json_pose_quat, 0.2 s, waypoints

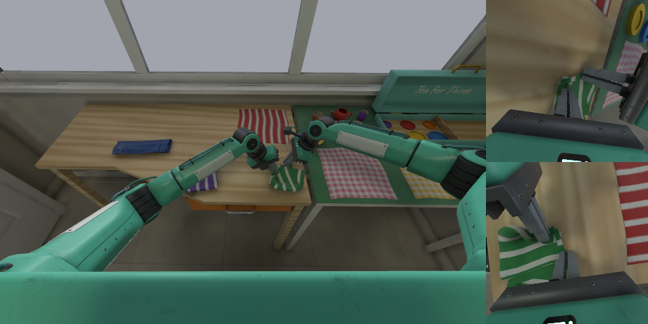R 622 -183 758, 1 40 -92, 100 0 1, 4. L 585 -129 761, 1 -57 -82, -5 -82 57, 2. Base. Head 0 52. Camera 130 -1 1396, 61 0 -79, 0 -100 0
{"right": {"position": [0.622, -0.183, 0.758], "rotation": [0.138, -0.693, -0.692, -0.147], "gripper": 0.004}, "left": {"position": [0.585, -0.129, 0.761], "rotation": [0.297, 0.955, -0.024, 0.012], "gripper": 0.002}, "base": [0.000, 0.000, 0.000], "head": [-0.002, 0.907]}

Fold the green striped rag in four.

{"right": {"position": [0.623, -0.183, 0.756], "rotation": [0.137, -0.693, -0.692, -0.147], "gripper": 0.007}, "left": {"position": [0.586, -0.122, 0.759], "rotation": [0.296, 0.955, -0.023, 0.012]}}
